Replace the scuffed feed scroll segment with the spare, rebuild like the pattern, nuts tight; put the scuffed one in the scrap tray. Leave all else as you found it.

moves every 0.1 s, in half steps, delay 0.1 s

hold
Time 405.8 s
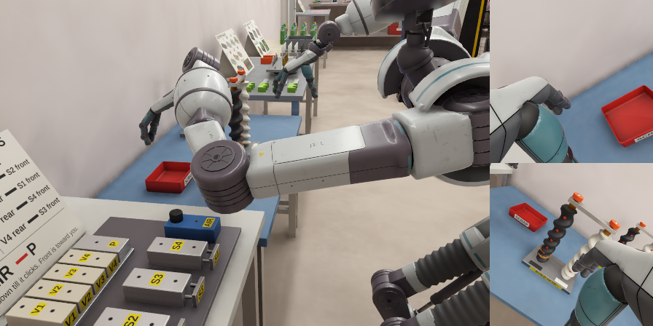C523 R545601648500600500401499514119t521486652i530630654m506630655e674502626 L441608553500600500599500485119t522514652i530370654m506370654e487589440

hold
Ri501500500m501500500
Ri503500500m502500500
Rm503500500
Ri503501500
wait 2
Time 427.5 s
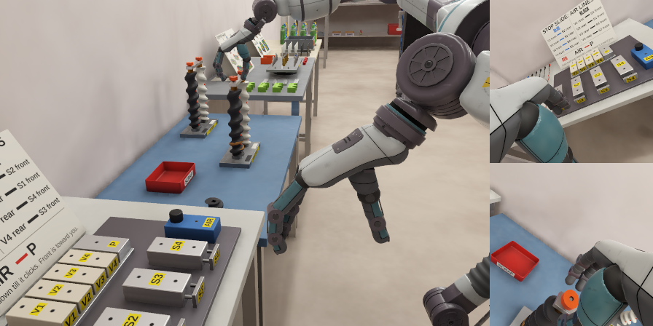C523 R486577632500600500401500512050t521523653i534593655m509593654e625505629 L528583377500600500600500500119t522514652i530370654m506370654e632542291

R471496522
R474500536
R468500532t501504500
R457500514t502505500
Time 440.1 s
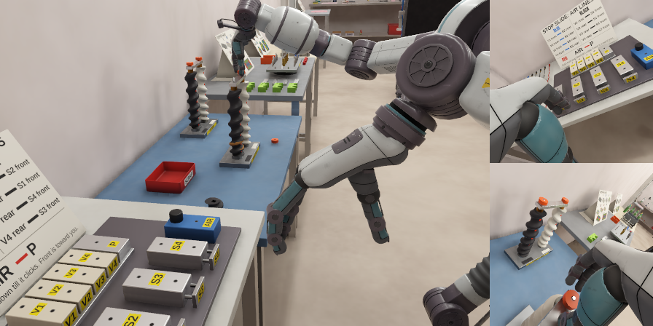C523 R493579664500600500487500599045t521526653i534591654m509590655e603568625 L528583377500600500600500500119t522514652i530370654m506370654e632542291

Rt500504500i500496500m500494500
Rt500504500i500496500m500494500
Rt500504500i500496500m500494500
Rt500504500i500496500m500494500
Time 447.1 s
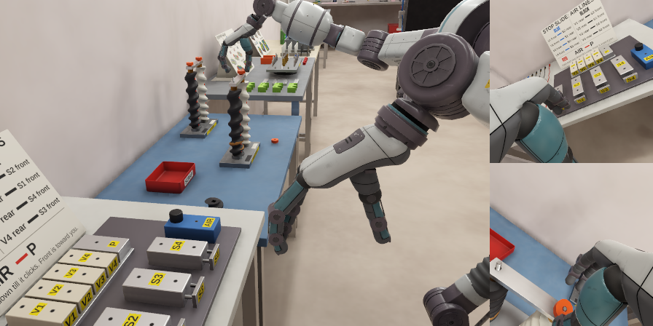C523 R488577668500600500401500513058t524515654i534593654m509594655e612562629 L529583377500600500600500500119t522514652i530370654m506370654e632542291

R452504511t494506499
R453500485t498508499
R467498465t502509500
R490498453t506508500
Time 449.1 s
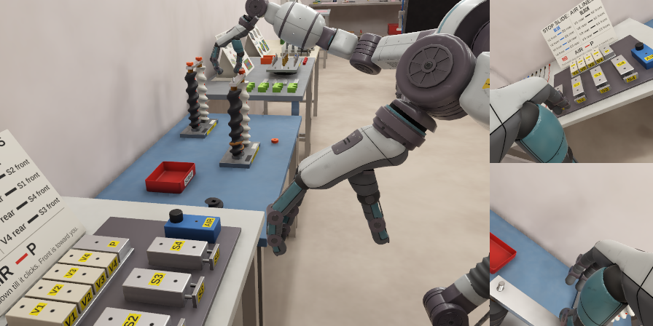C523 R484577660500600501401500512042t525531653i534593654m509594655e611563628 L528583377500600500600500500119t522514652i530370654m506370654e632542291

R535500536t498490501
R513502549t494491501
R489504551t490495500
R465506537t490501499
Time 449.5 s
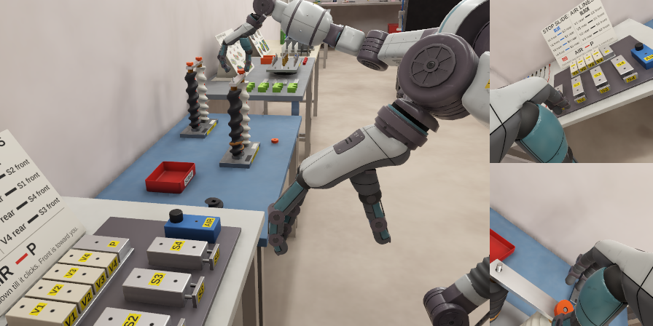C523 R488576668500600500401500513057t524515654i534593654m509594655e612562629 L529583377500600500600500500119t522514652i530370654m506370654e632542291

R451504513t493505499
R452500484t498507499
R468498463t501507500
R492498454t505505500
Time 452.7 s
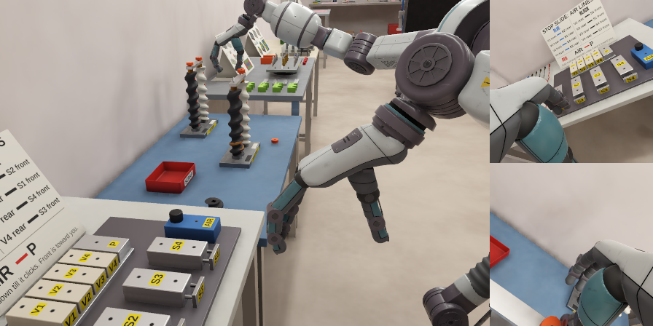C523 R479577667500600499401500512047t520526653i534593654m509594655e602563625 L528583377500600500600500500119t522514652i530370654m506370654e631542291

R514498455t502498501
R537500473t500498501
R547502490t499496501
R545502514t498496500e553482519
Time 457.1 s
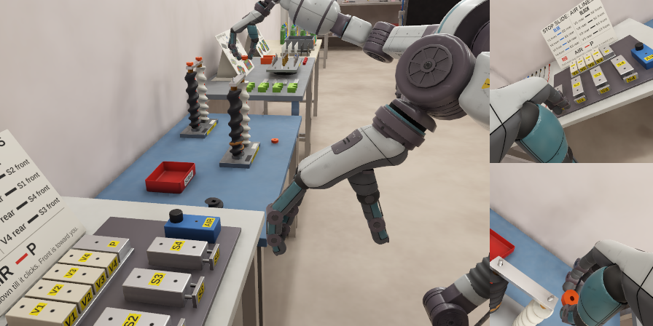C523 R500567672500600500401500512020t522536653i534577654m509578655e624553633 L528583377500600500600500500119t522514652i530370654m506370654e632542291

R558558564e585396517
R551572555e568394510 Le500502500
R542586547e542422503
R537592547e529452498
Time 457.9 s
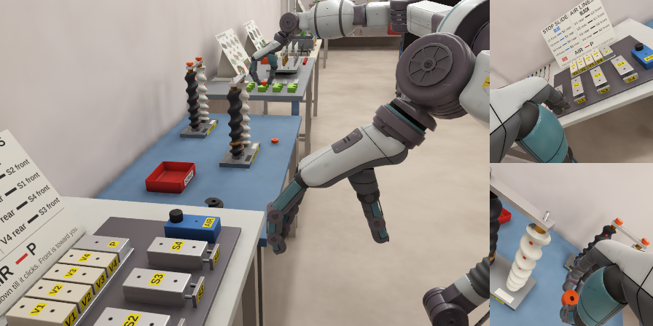C523 R518601693500600500401500512020t522536653i534577654m509578655e640531635 L528583377500600500600500500119t522514652i530370654m506370654e632542291

R534596538
R535596539
R534594541
R535594539
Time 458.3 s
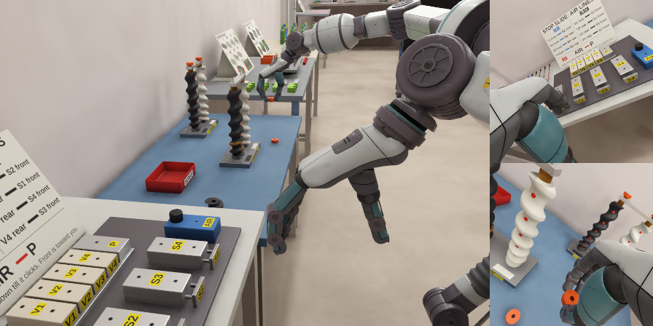C523 R525621702500600500401500512020t522536653i534577654m509578655e638539636 L528583377500600500600500500119t522514652i530370654m506370654e632542291

R534594538
R529596533
R523592525
R513576514
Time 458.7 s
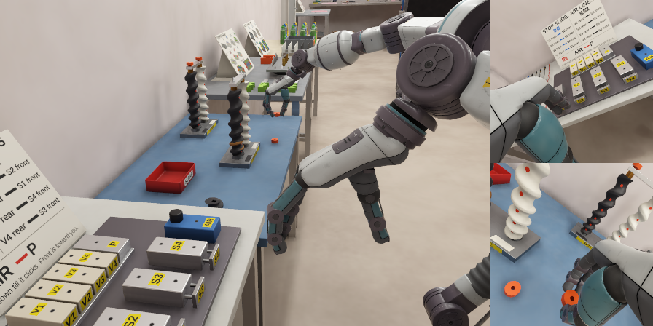C523 R531641709500600500401500512020t522536653i534577654m509578655e633551635 L528583377500600500600500500119t522514652i530370654m506370654e632542291

R504554505
R500528500
hold
hold
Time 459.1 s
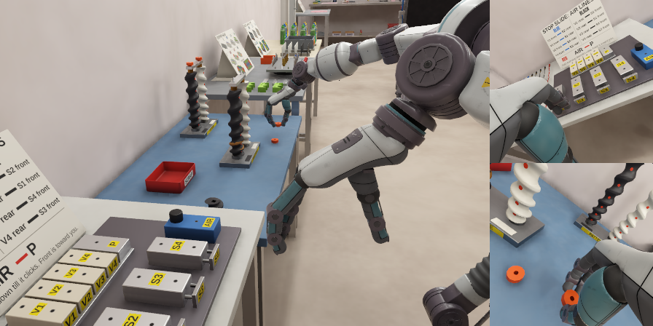C523 R532649709500600500401500512020t522536653i534577654m509578655e632557634 L528583377500600500600500500119t522514652i530370654m506370654e632542291

hold
R502522501
R501544503499500502500
R500552500
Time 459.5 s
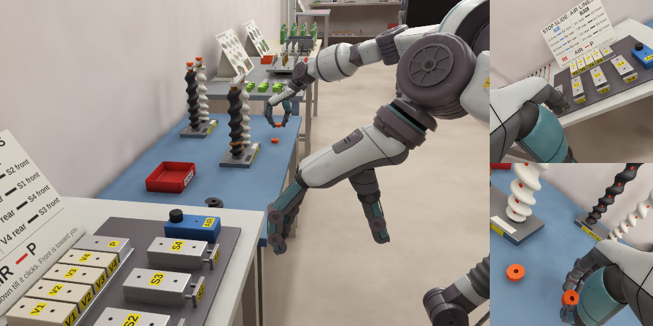C523 R532653709499600500401499512020t522536653i534577654m509578655e630560633 L528583377500600500600500500119t522514652i530370654m506370654e632542291

R499540502
R500520500
hold
R500498500
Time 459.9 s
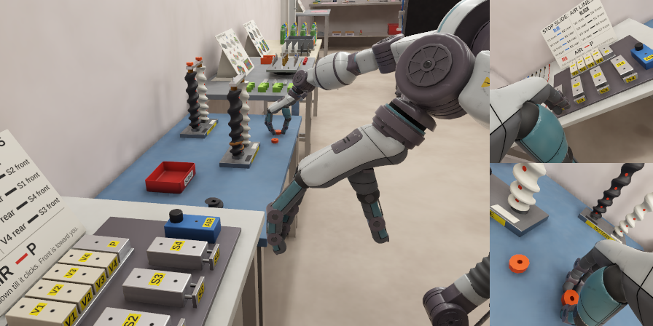C523 R532659710499600500401499512020t522536653i534577654m509578655e629565632 L528583377500600500600500500119t522514652i530370654m506370654e632542291

hold
Rt501514496i499495498m499493497
R500500500t500505499i500498499m500498499
R500498500t500499500i500501500m500501500
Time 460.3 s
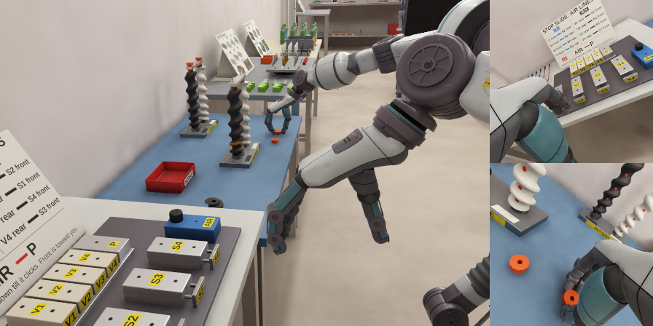C523 R532659710499600500401499512021t522536653i534578654m509578655e629565632 L528583377500600500600500500119t522514652i530370654m506370654e632542291

hold
R500498500t500499500
Rt500499500i500501500m500501500
R500496500t500497500i500503500m500503500
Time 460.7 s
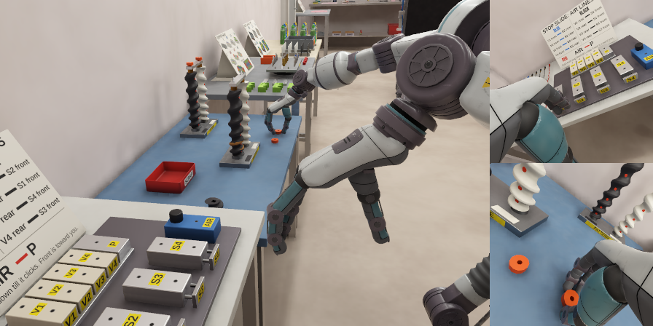C523 R532658710499600500401499512025t522534653i534579654m509580655e629564632 L528583377500600500600500500119t522514652i530370654m506370654e632542291

R500476500t500494500i499508500m500508500
R500454500t500491500i499511500m500511500
R502442501t500490500i499511500m500511500
R501448498t500494500i500507500
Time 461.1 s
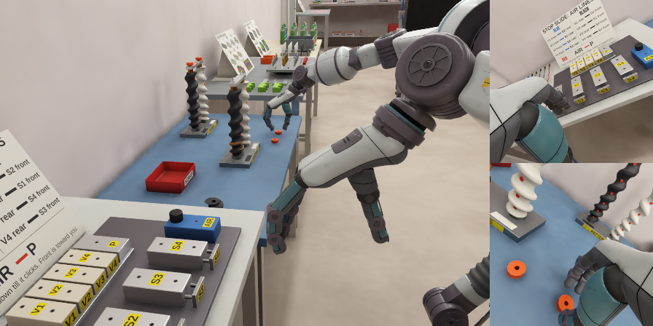C523 R532650710499600500401499512044t521525653i534590654m509591655e631558634 L528583377500600500600500500119t522514652i530370654m506370654e632542291

R500468500
R500490500
hold
hold
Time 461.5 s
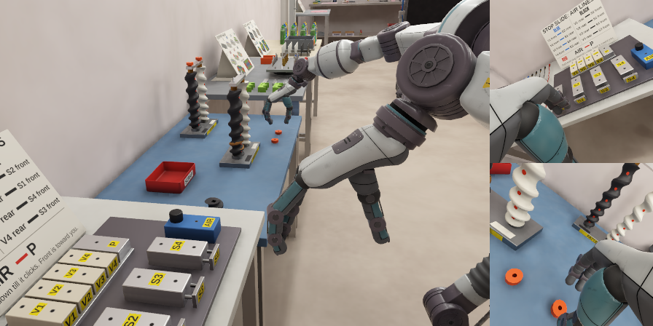C523 R532646710499600500401499512050t521523653i534593654m509594655e633555634 L528583377500600500600500500119t522514652i530370654m506370654e632542291

hold
Rt500496501i499506502m499495497
Rt500485502i496518503m498479485
Rt500473500i492526500m499463461
Rt500470498i492528497m500469450
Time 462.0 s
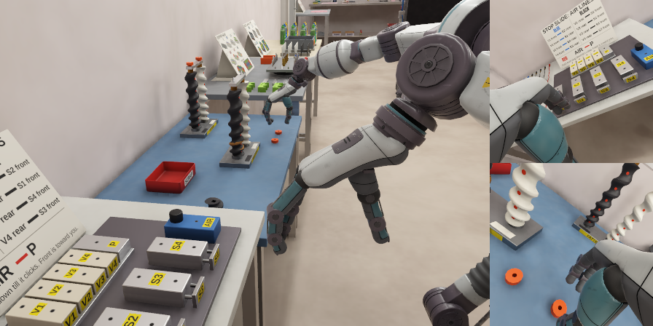C523 R532646710499600500401499512055t521517655i532601657m508586650e632555634 L528583377500600500600500500119t522514652i530370654m506370654e632542291

Rt500478497i492519496m501483461
Rm501497478
Rm501499490
Rm500500495
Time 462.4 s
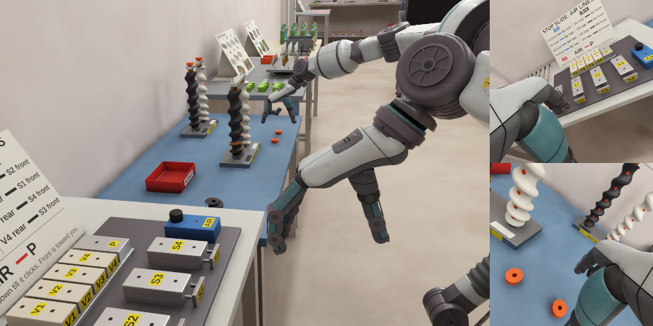C523 R532646710499600500401499512084t521487652i523629653m508554598e632555634 L528583377500600500600500500119t522514652i530370654m506370654e632542291

R498496499t500501500i499499500
R492478491t500504501i499496501m500500499
R484454479500502500500t500508501i500493501
R478428466t500510501i500490501
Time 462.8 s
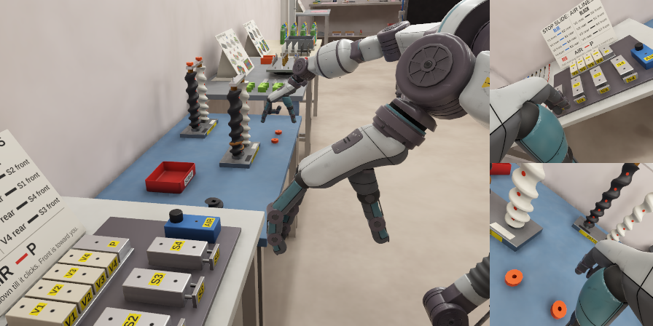C523 R531643708499600500401499512081t521489652i521627653m508554593e634551635 L528583377500600500600500500119t522514652i530370654m506370654e632542291

R471412458500502500500t500511501i500489501
R469402454500502500500t500511500i500490500
R467402453t500511500i500490500
R466402455499502502500t500511500i500490500
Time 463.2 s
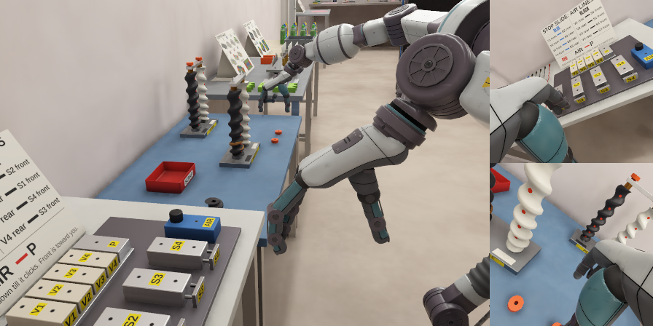C523 R525625699499600501401499514060t521503653i521612654m509554593e638535635 L528583377500600500600500500119t522514652i530370654m506370654e632542291

R466404455497502501500t500509497i500489494
R466402455498502499500t501510490i501489488
R466402455498502499500t502510485i503490484
R467402453500502500500t502509483i503492486
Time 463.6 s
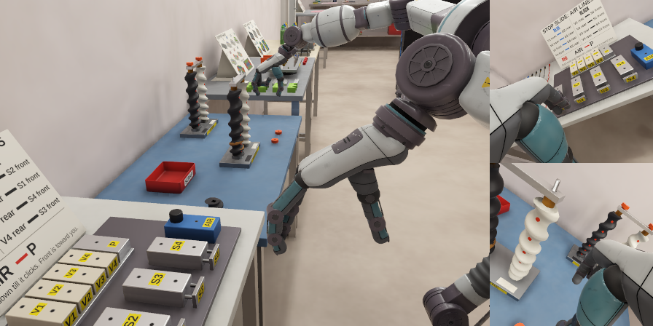C523 R518604690500600501401500516038t522517647i522597646m509554593e641525635 L528583377500600500600500500119t522514652i530370654m506370654e631542291

R466402455500502500500t501505490i501497493
R466402455t501505494i501497497
R466402455497502501500t500502498i500499499
R465406452t501505498i501496498m500500497
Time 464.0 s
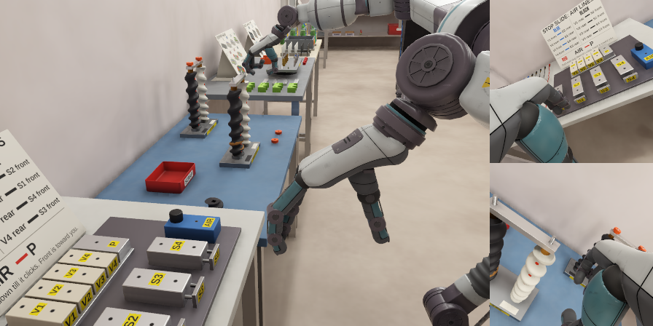C523 R511583680500600501401500517027t524525634i525591635m509554593e640518634 L528583377500600500600500500119t522514652i530370654m506370654e631542291

R462410446500502500500t500499500i500498500m500501500e484460491
R454424436500504500500t500499500m500500501e475450488
R447444423t500503500i501495500m500500499e467446485
R441478415500502500500t500501500i500500501m500500501
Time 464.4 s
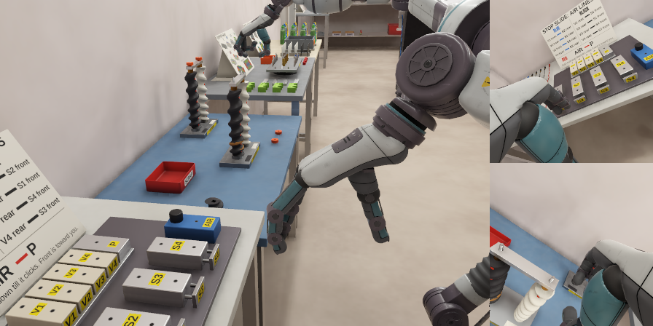C523 R502566667500600500402500519025t524526633i525589635m509554593e636508631 L528583377500600500600500500119t522514652i530370654m506370654e631542291

R441506415500502500500t500503500i500498500m500500499
R451530430t500499500i500503500m500500501
R465544452499502502500i500502500
R484554477t500499500m500500501e482502499
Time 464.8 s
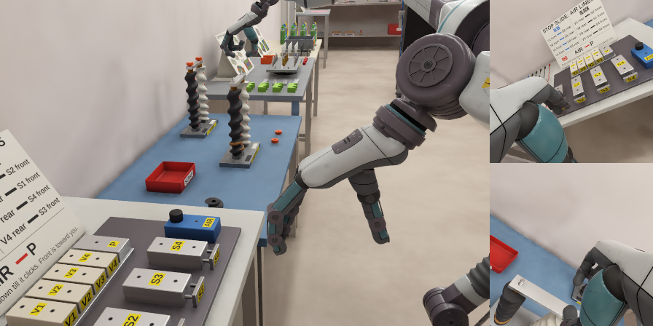C523 R491568651501600501402501520022t524528633i525588635m509554592e627501628 L528583377500600500600500500119t522514652i530370654m506370654e631542291

R497560494e494512503
R502562501
R502562501
R500556500
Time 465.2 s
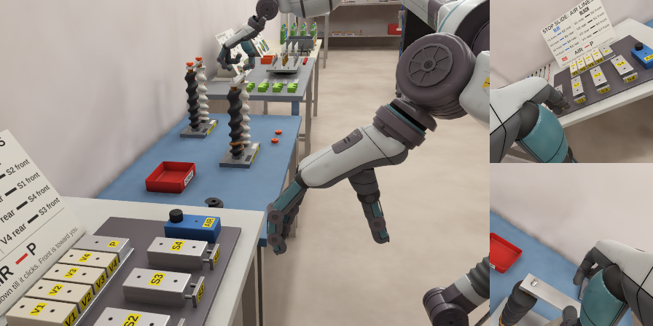C523 R490578649500600500402500521024t524527633i525589635m509554593e626503629 L528583377500600500600500500119t522514652i530370654m506370654e632542291

R500546500
R500526500
R502510501
hold
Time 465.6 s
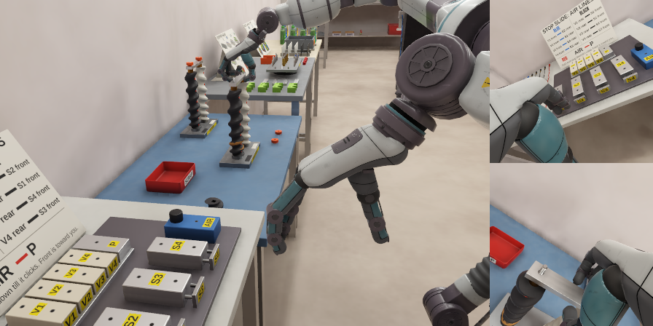C523 R489588649500600500402500521024t524527633i525589635m509554593e625507630 L528583377500600500600500500119t522514652i530370654m506370654e632542291

hold
R497500498t500502500i500498500
R494502499t500505500i500495500
hold
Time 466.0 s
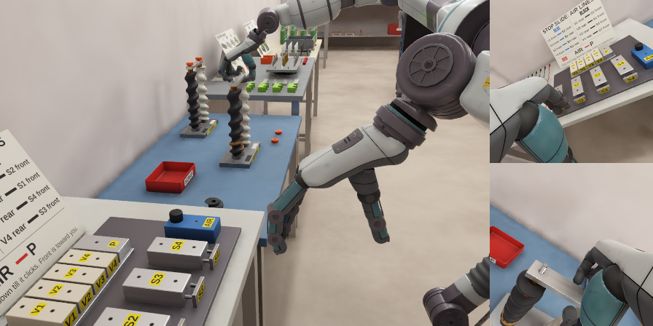C523 R489588649500600500402500521022t524528633i525588635m509554593e625507629 L528583377500600500600500500119t522514652i530370654m506370654e632542291

R498500499i501495500
Rt500502500i501495500
Ri501495500
Rt499502500i500495500
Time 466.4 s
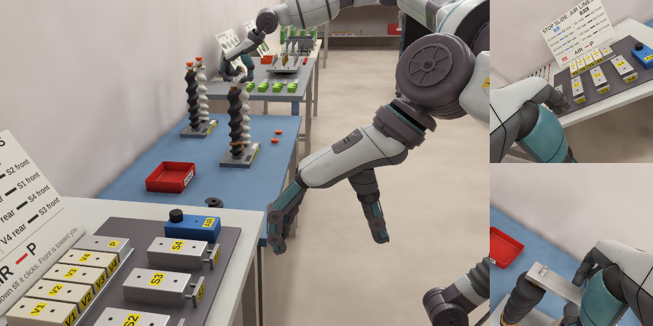C523 R489588648500600500402500521014t524533633i526581635m509554593e624507629 L528583377500600500600500500119t522514652i530370654m506370654e632542291

Rt499503500i500495500
Rt500501499i500499499
Rt501505498i501496498m500500497
Rt501509497i501492496m500499496
Rt501509497i502491496
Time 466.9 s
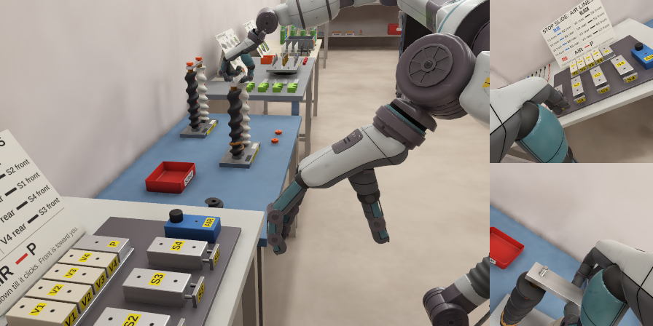C523 R489588648500600500402500521012t524534633i526578635m509554591e624507629 L528583377500600500600500500119t522514652i530370654m506370654e632542291

R500500500t501510497i502490496m500500496
Ri502490496m500500496
Rm500500496
R500498500m500500496
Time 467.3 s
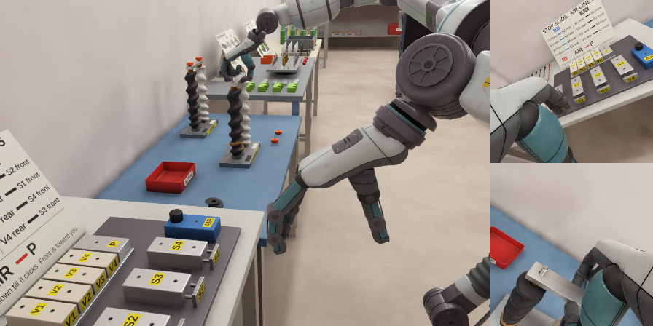C523 R489588649500600500402500521010t524535633i527578635m509554586e624507629 L528583377500600500600500500119t522514652i530370654m506370654e632542291

R500482500
R500462500t501510496m500500496
R500448500e506478494
R500446500m500501497
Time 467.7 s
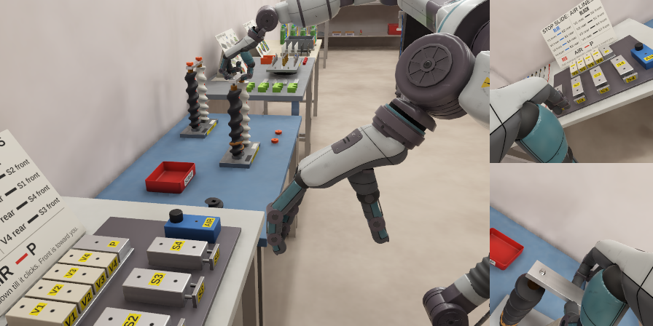C523 R489584649500600500402500521010t525535633i527578635m509554582e625505629 L528583377500600500600500500119t522514652i530370654m506370654e632542291

R500446500
R504452498
R521474496m500501499
R539500493e541500505
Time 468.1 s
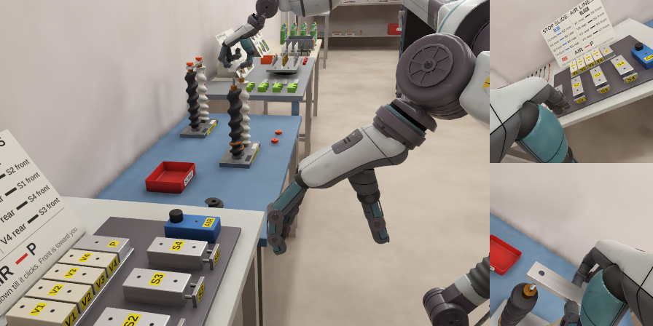C523 R490573648500600500402500521010t525535633i527578635m509555580e628502628 L528583377500600500600500500119t522514652i530370654m506370654e632542291

R557524489e551494504
R568536491e557488501
R572548495e556490500
R569554501498500499500e549490499
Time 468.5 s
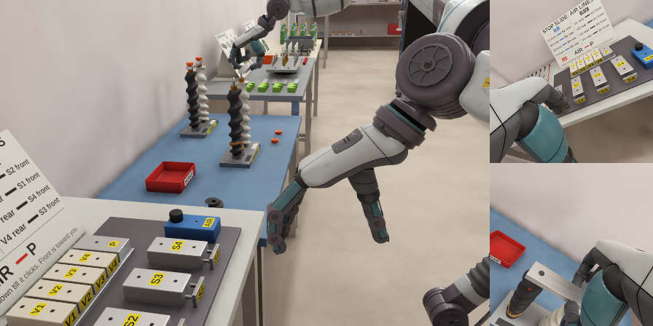C523 R502579647499600501402499521011t525535633i527578635m509556579e640500629 L528583377500600500600500500119t522514652i530370654m506370654e632542291

R564558509e539490497
R559560518e532494497
R553564528e522506501
R545562538
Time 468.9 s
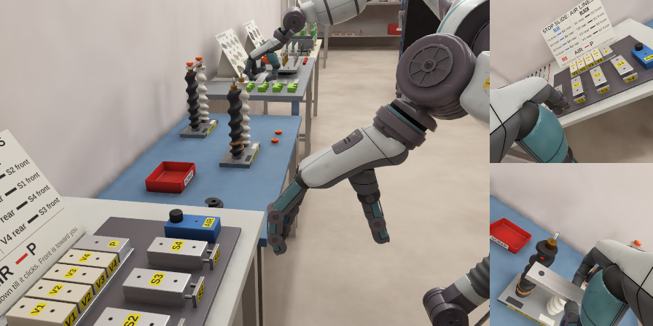C523 R515591649499600500402499521011t525535633i527578635m509556579e648499629 L528583377500600500600500500119t522514652i530370654m506370654e632542291

R538564543
R529566549499500497500
R523564555
R517562558
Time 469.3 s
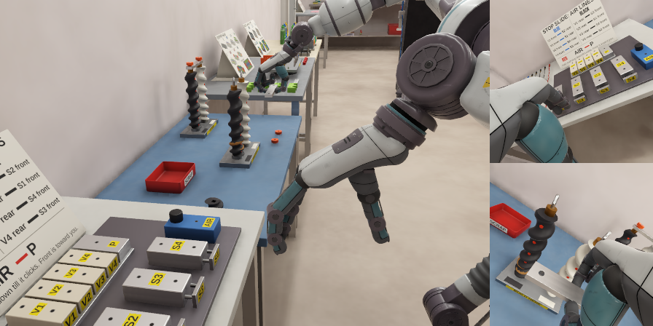C523 R523605659500600500402501521011t525535633i527578635m509556579e649507631 L528583377500600500600500500119t522514652i530370654m506370654e632542291

R513562561
R511560562
R511560562
R511560562
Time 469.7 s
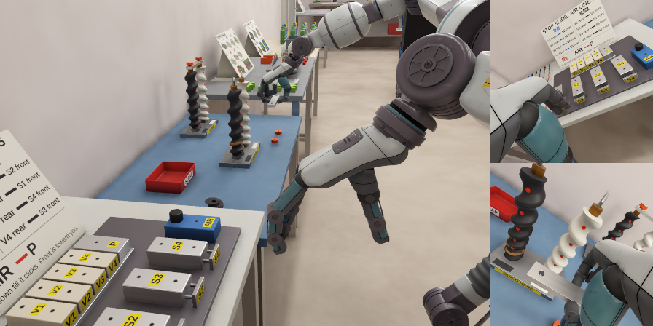C523 R525618672501600499402501521011t525535633i527578635m509556579e647519634 L528583377500600500600500500119t522514652i530370654m506370654e632542291

R511560562
R511558562
R511560562
R511560562
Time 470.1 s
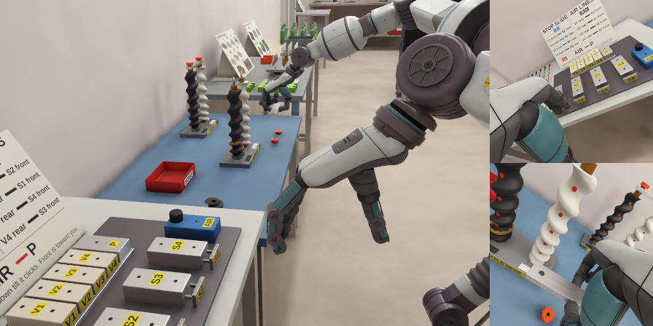C523 R527631685501600499402501521011t524535633i527578635m509556579e643531635 L528583377500600500600500500119t522514652i530370654m506370654e632542291

R510566554
R507568543
R506566526
R502554513
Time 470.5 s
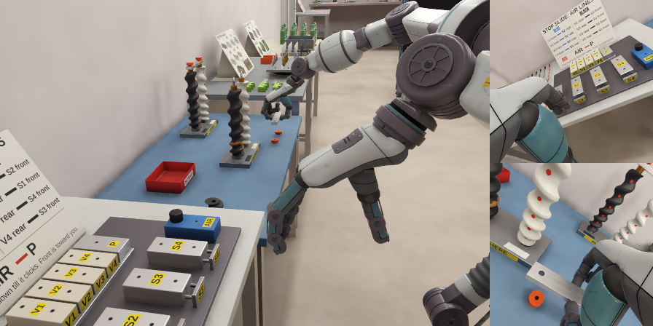C523 R529644695501600499402501521011t524535633i527578635m509556579e639541636 L528583377500600500600500500119t522514652i530370654m506370654e632542291

R501530503
hold
hold
hold
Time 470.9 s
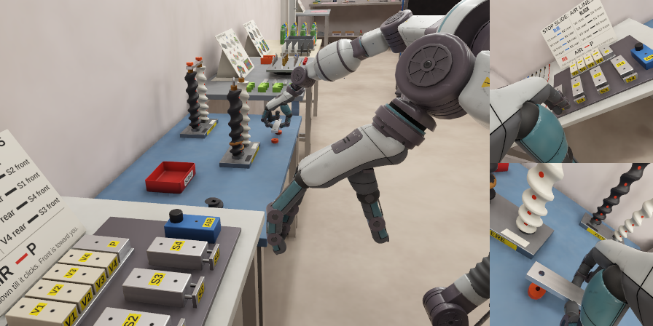C523 R529651697501600499402501521011t524535633i527578635m509556579e636546635 L528583377500600500600500500119t522514652i530370654m506370654e632542291

hold
R499522502502502501500
R499544502503504502500
R499552502503502502500
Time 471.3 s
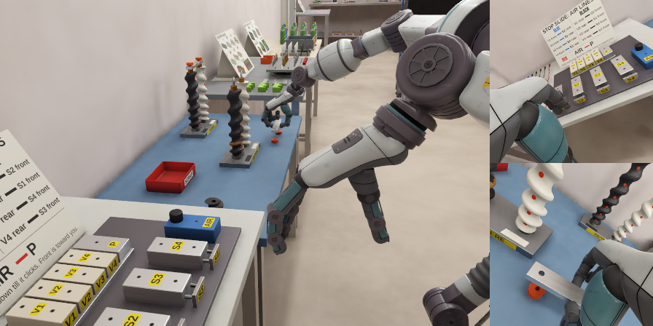C523 R529654697500600500403500522011t524535633i527578635m509556579e635548635 L528583377500600500600500500119t522514652i530370654m506370654e632542291

R499542502
R500524500
R501506498502502501500
hold
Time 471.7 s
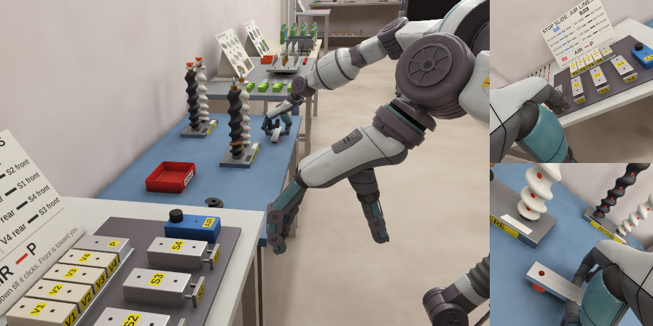C523 R529661698499600502403499523011t524535633i527578635m509556579e634552635 L528583377500600500600500500119t522514652i530370654m506370654e632542291

hold
Rt501507498i501492497
Rt500502499i500497499
R500500500t500499500i500501500
hold
Rt500499500
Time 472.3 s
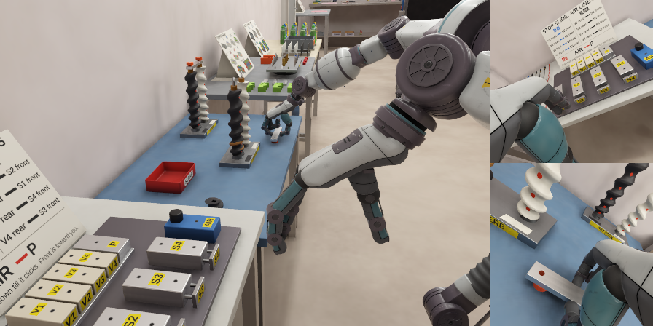C523 R529661697499600502403499524013t524534633i526580635m509556579e634552635 L528583377500600500600500500119t522514652i530370654m506370654e632542291

Rt500499500i500500499
Rt500497500i500503500
Rt500492500i499508500m500499504
Rt500491500i498510500m500500507
Rt500496500i499506500m500500507
Rt500501500m500500507
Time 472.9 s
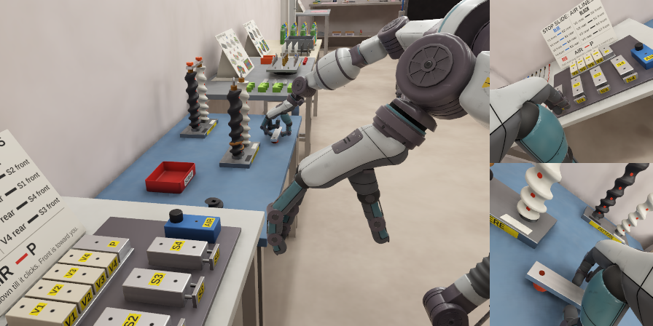C523 R529661697499600502403499524025t524526633i525588635m509555584e634552635 L528583377500600500600500500119t522514652i530370654m506370654e632542291

Rm500499506
R500496500m500499505
R500480500m500500503
R500460500m500500502
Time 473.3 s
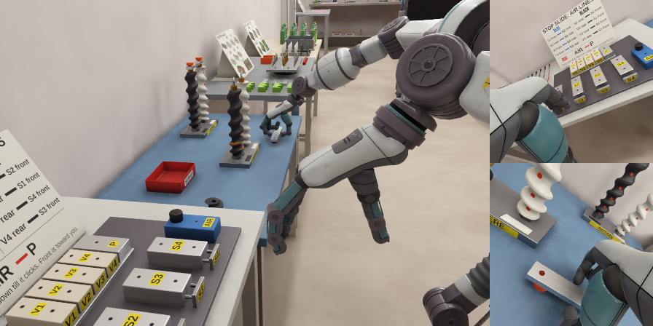C523 R529661697499600502403499524023t524528633i525589635m509554591e635550635 L528583377500600500600500500119t522514652i530370654m506370654e632542291

R500438500
R500426500
R499434502
R500452500
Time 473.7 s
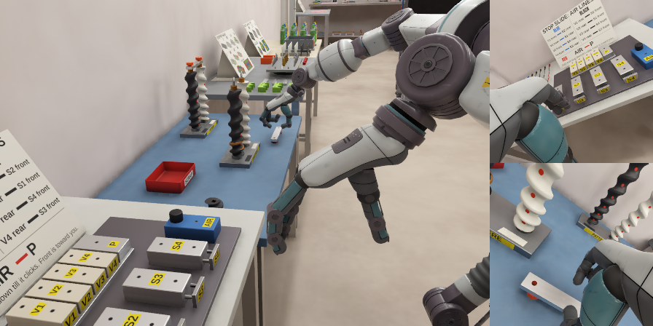C523 R529650697499600502403499524023t524528633i525589635m509554593e637544635 L528583377500600500600500500119t522514652i530370654m506370654e632542291

R500478500
hold
hold
hold
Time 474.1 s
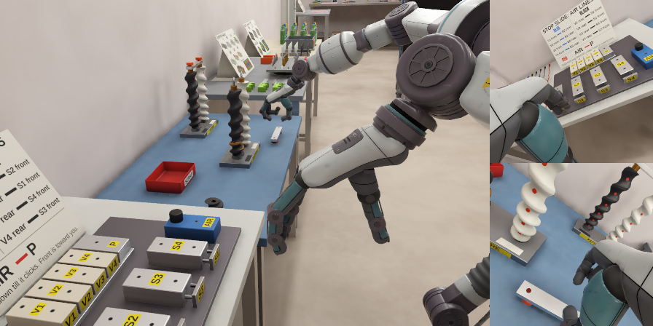C523 R529643697499600502403499524023t524528633i525589635m509554593e639540636 L528583377500600500600500500119t522514652i530370654m506370654e632542291

R500498500
Rt500497504i500504506m500500505
Rt500487515i501517516m499507527
Rt500471519i502531518m498535552
